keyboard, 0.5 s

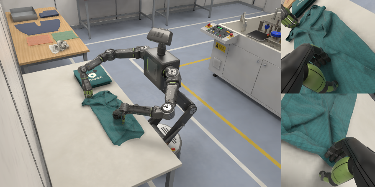R -415 1249 1718, -5 100 8, 46 10 -88, 35, tips 15 22 124, 21 72 125, 4 72 125, -12 72 121, -27 75 109. L -122 1254 1401, 0 100 0, 47 0 -88, 50, tips 15 -14 125, 21 -79 125, 4 -79 125, -13 -80 121, -27 -82 109. Base. Camera 1274, 1 58 81, 100 -2 0

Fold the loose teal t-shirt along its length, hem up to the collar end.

R> x1 index 0 -1 -1 ring -1 0 0 L> d8 f1 s17 thumb -1 1 0 index 1 -1 0
